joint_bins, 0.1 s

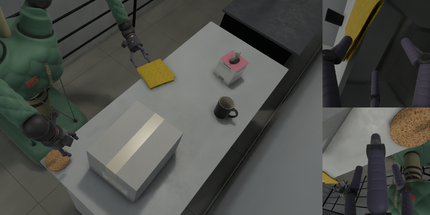R joints 5 32 19 78 -3 48 4, 602 -168 109, 4 31 -95, -13 -94 -31, 67. L joints 65 13 79 50 85 65 -8, 449 472 -18, 90 -32 -29, -43 -77 -48, 86. Torso joints 133. Camera 1076 -389 1124, -26 50 -83, 77 63 14

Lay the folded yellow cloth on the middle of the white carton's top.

128 128 128 128 128 128 128 166 126 129 128 127 129 127 128 216 128
